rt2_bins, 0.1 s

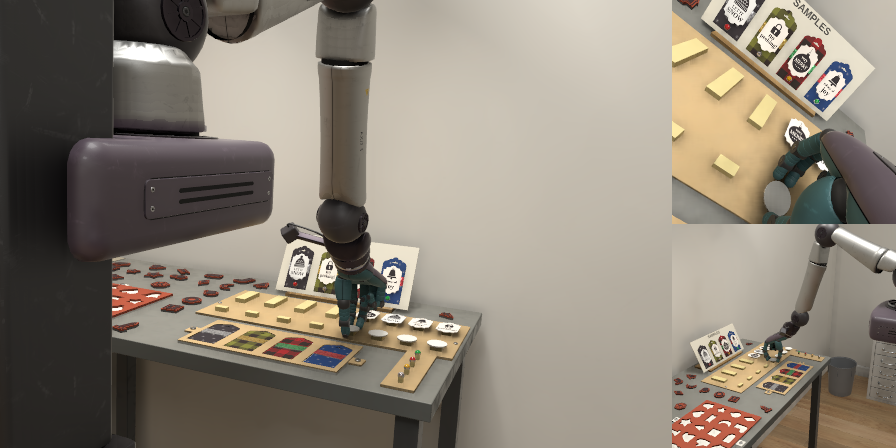R 594 -27 17, 2 0 -100, 100 1 2, 32, tips 15 22 125, 24 69 125, 6 69 126, -10 40 66, -21 39 59. Base. Camera -393 -373 348, 92 36 -15, 37 -93 6

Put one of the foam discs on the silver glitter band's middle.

0 128 128 128 128 128 128 184 128 128 128 128 128 128 128 128 128 128 128 128 128 128 128 128 128 128
